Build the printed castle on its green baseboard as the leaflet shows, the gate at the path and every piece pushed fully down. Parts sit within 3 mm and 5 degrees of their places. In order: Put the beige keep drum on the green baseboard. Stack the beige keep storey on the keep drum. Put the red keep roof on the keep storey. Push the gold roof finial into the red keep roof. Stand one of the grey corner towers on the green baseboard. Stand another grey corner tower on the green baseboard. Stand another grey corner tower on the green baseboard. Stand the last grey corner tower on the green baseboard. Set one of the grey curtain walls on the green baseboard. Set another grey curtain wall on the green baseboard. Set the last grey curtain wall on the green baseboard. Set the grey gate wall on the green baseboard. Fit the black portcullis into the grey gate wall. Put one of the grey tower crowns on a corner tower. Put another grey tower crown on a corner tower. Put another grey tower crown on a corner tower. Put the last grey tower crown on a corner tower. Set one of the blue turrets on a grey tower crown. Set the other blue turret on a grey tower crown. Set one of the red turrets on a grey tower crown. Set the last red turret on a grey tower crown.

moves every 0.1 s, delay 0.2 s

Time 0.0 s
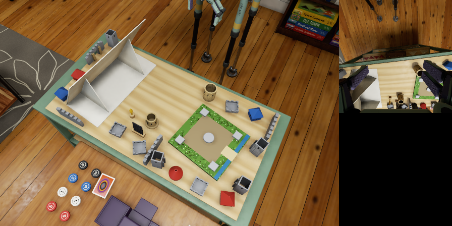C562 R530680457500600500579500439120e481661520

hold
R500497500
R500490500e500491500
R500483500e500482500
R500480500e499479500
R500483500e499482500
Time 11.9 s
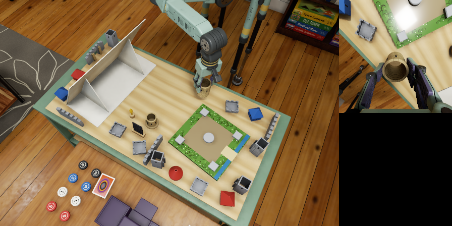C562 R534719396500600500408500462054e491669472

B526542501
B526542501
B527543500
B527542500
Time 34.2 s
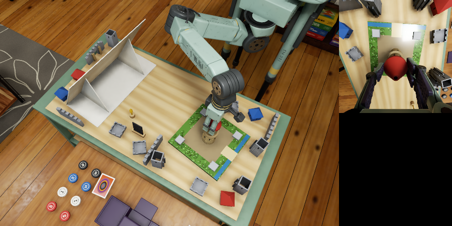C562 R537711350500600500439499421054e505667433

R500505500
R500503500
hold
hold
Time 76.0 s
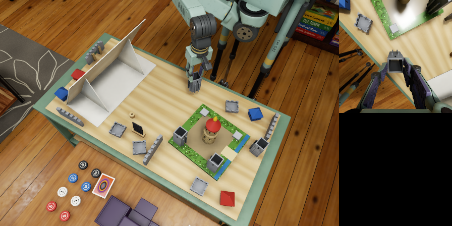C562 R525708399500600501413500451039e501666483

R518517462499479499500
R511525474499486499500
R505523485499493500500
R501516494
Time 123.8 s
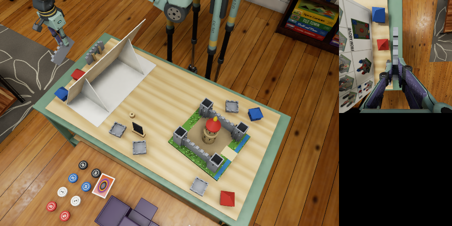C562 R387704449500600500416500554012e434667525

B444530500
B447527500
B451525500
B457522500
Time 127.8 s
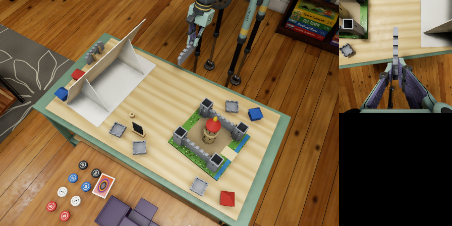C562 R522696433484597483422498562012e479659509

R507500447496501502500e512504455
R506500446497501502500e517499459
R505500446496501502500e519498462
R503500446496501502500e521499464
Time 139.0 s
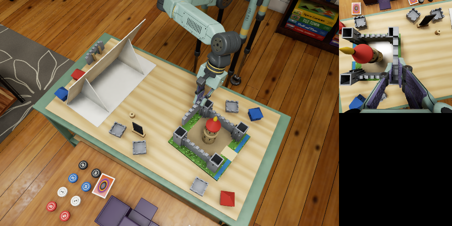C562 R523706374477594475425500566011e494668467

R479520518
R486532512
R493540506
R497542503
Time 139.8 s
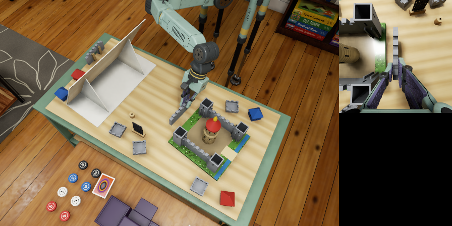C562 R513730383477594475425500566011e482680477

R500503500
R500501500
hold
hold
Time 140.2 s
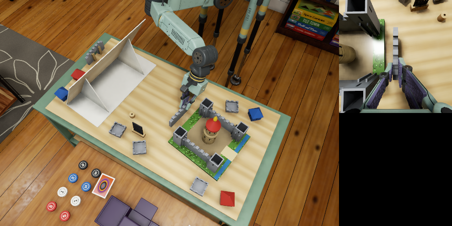C562 R513732383477594475425500566011e482681477

R500501500
R500503500
R500504500
R500505500
R500505500
R500505500
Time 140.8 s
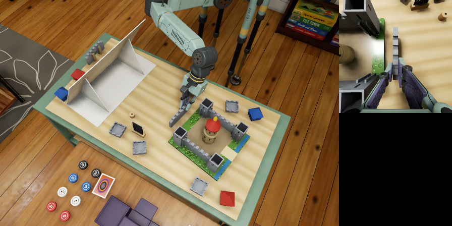C562 R513734383477594475425500566011e482681476

R501504500
R500499500
hold
hold
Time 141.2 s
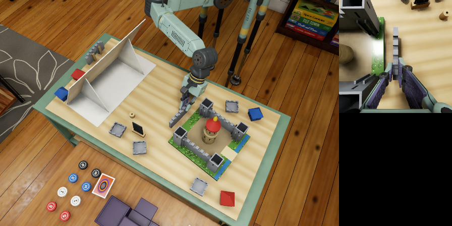C562 R514735383477594474425500566011e482682476

hold
R500500500
hold
R500500500500500500515
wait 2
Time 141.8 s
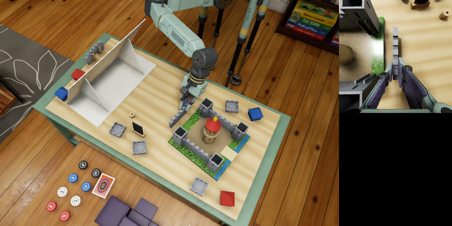C562 R513735383477594475425500566011e482682476

hold
hold
hold
R499500499501500500500
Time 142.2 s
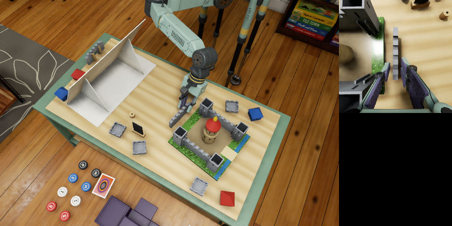C562 R513735383477594475425500566027e482682476

R498501497503500498500
R495502494506500495500
R492502491509500492500
R491503489511500490500
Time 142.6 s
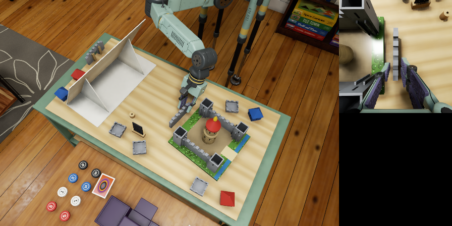C562 R513735382480595478425499566027e483682474

R490503489512500489500
R491502490510500491500
R494501493507500493500
R497501496504500496500
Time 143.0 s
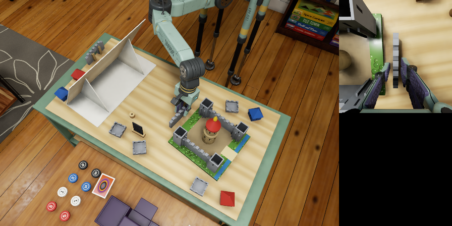C562 R509736377495600494425500566027e488686466

R498501498502500499500
hold
hold
hold
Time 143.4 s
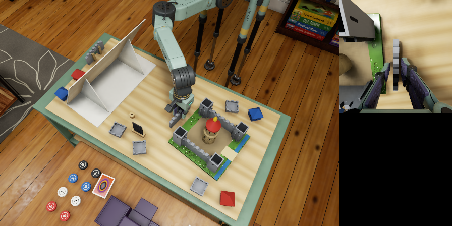C562 R507737376500600500425500566027e490687464

hold
R500499500500500499474
hold
R499500500
hold
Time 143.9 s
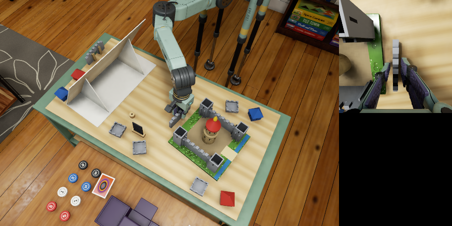C562 R507736376501600500425500566024e490687464

hold
hold
hold
hold
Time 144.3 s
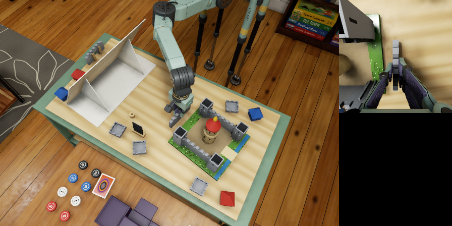C562 R507736376501600500425500566012e490687464

hold
hold
R500493500
R500484500
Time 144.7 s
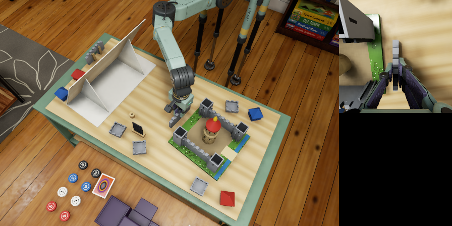C562 R507736376501600500425500566011e490687464

R500468500
R500456500
R501449500
R501448499500500501500
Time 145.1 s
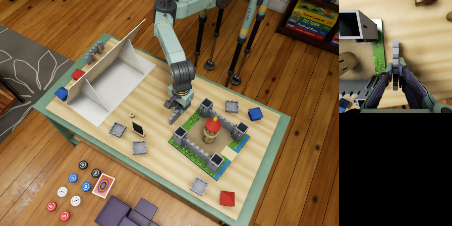C562 R507723376501600500425501566011e492680463

R505450496
R510459491
R519474483
R525490477500499501500
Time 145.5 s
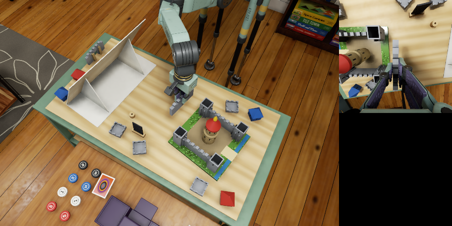C562 R509702374500600500425500566011e501670459

R524509478
R520522482500499501500
R510522490
R504516496
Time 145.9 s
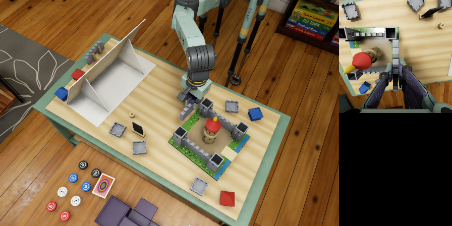C562 R519704365499600501424499565011e512671450

R501509499
R500504500
R500502500
hold
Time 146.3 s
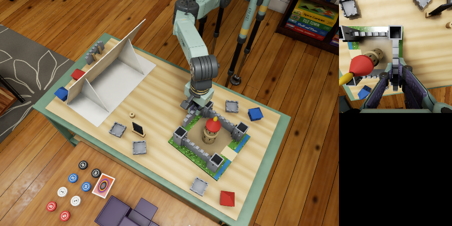C562 R520709364499600500424499565011e511673450

hold
hold
R500501501
R501502501
R501504501500500499500
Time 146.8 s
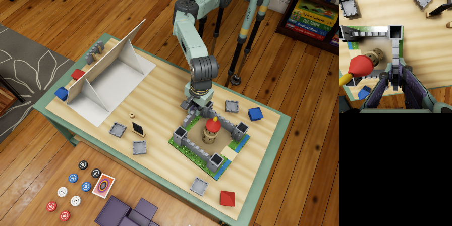C562 R520709364499600500424499565011e511673450

R500505500
R500506500
R500506500
R500505500
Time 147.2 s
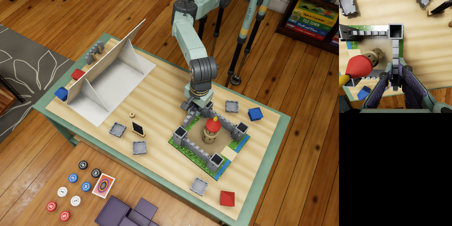C562 R520712364500600501424500565011e510675450

R500505500
R500505500
R500505500
R500505500
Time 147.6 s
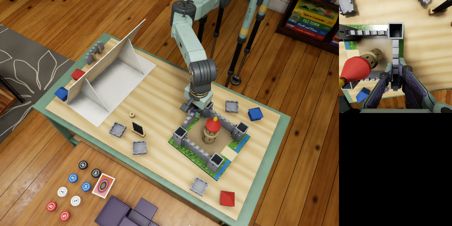C562 R520714364500600500424500565011e509676450

R500506500
R500506500
R500505500
R500505500
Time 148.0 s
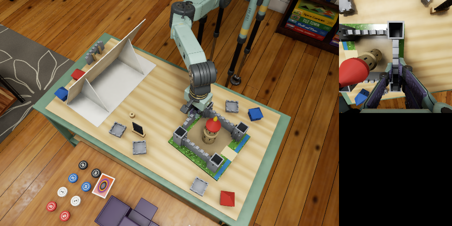C562 R520717364500600501424500565011e508677451

R500505500
R500505500
R500503500
hold
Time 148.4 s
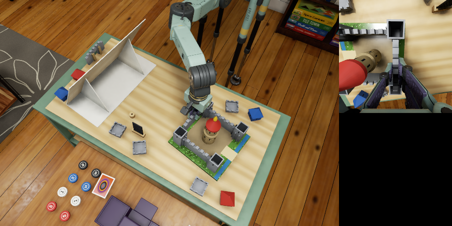C562 R520719364500600501424500565011e507678451

hold
R500502500
R500506500
R500512500
R500516500
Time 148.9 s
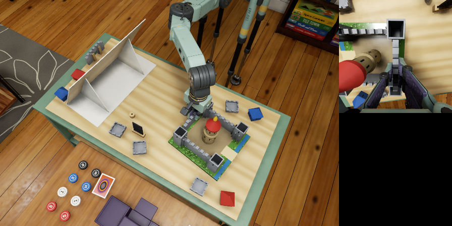C562 R520720364500600500424500565011e507679451

R500518500
R500518500
R500515500
R500512500
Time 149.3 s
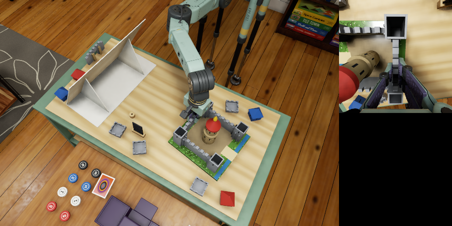C562 R520727364500600501424500565011e504682451

R500508501
R500505500
R500504500
R500503500
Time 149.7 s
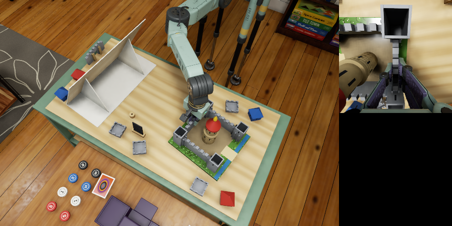C562 R520732364500600500424500565011e503684452

R500502500
hold
hold
R500500500
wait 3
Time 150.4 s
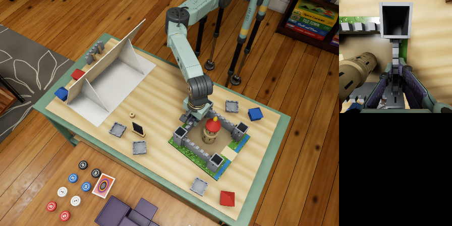C562 R520733364500600501424500565011e503685452

R500500500500500500514
hold
hold
hold
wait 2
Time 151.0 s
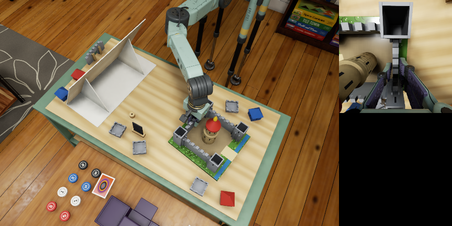C562 R520733364500600501424500565026e503685452

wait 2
R500494500
R500486500
R499473501
R496462503
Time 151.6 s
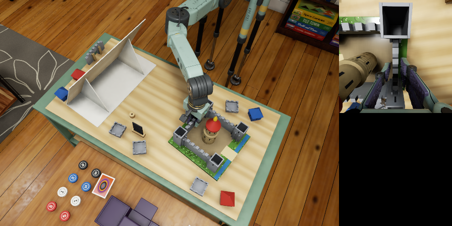C562 R520731364500600501424500565026e504683451

R488464511
R478469519500499500500
R469472525500498500500
R465474529501498500500
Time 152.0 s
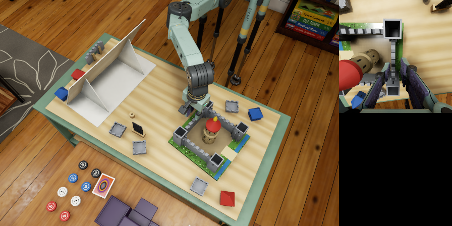C562 R517716367500600500424500565026e502676455

R464475531501498500500
R463475531500498500500
R463474531500498500500
R464474531501498500500
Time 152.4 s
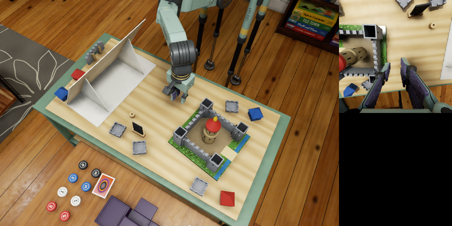C562 R501705380500600500422500562026e492670468

R465475530501498500500
R464476530501498500500
R462474532500498500500
R463474531500498500500
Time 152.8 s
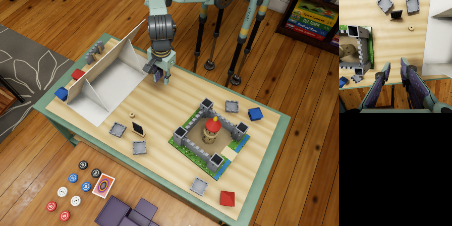C562 R485693394500600500420500560026e487665479

R464475530
R464476530501498500500e500485518
R463476531e503481518
R465479531500498500500e504482517
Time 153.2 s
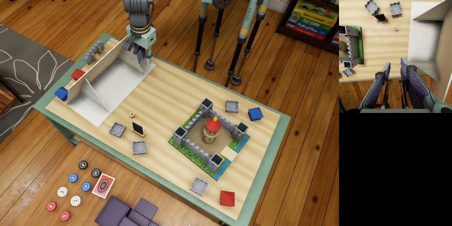C562 R469682408500600500418500558026e485659488

R463488531500498501500e500489518
R459496533500498501500e496495519
R460500534500498500500e493499517
R461502534501498500500e494501515
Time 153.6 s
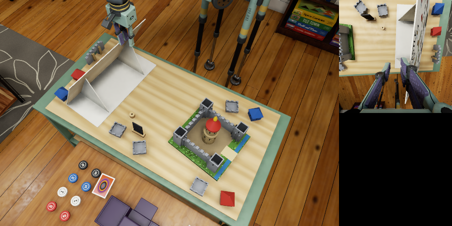C562 R453675422500600500417500555026e485654497

R465511530
R469523526500498501500
R471532524
R471538524500499500500
